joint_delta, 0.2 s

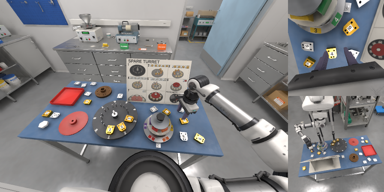R joints 87 92 -83 123 -83 94 -75, 602 -162 66, -1 4 -100, 93 37 1, 50. Torso joints 608. Base. Head 8 46. Camera 249 11 551, 69 10 -72, 14 -99 0

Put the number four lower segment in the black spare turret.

R538490473510461484518500 B500500500
